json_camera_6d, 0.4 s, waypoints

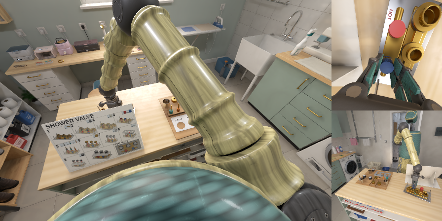R -329 27 878, 0 64 77, -4 -77 64, 30. Base. Head -16 50. Camera 1615, 0 -64 -77
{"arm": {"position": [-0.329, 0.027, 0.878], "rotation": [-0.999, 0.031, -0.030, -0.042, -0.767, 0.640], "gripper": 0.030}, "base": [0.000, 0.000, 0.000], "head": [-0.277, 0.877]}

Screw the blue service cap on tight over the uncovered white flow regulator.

{"arm": {"position": [-0.328, 0.024, 0.878], "rotation": [-0.999, 0.034, -0.022, -0.040, -0.767, 0.641], "gripper": 0.041}, "base": [0.000, 0.000, 0.001], "head": [-0.277, 0.877]}
